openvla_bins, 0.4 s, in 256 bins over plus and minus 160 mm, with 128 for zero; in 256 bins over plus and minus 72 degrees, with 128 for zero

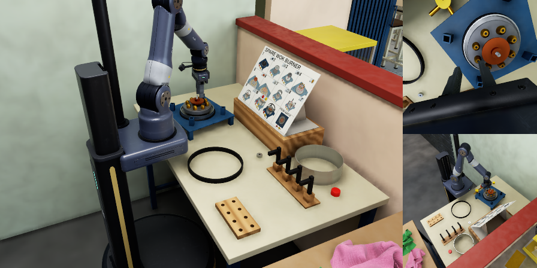R -7 -199 1772, 1 85 53, -31 -50 81, 36. Base. Camera 965, -2 -85 -53

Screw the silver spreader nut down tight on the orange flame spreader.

167 178 92 128 128 127 91 128 128 128
